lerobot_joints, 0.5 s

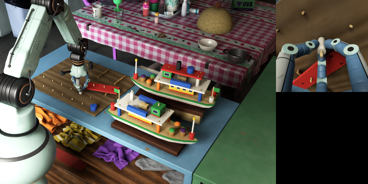R joints -9 34 113 -1 27 -20, 441 75 44, 0 1 -100, 87 50 0, 11, tips 0 -14 146, 12 6 147, -12 6 147. Torso joints 310. Base. Camera -726 -1010 1124, 70 43 -57, 54 -84 3
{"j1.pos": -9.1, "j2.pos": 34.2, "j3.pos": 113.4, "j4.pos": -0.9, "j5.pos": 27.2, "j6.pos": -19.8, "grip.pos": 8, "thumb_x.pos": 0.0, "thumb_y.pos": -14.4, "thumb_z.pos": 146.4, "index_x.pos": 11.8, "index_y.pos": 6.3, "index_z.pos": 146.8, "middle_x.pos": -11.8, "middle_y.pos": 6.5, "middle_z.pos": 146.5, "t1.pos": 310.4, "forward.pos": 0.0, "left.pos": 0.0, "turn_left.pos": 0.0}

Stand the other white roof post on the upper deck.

{"j1.pos": -3.6, "j2.pos": 25.3, "j3.pos": 116.2, "j4.pos": 0.2, "j5.pos": 33.1, "j6.pos": -24.4, "grip.pos": 0, "thumb_x.pos": 0.0, "thumb_y.pos": -5.8, "thumb_z.pos": 142.7, "index_x.pos": 0.5, "index_y.pos": 0.0, "index_z.pos": 140.3, "middle_x.pos": -0.7, "middle_y.pos": 0.1, "middle_z.pos": 140.1, "t1.pos": 310.4, "forward.pos": -0.1, "left.pos": 0.0, "turn_left.pos": 0.0}
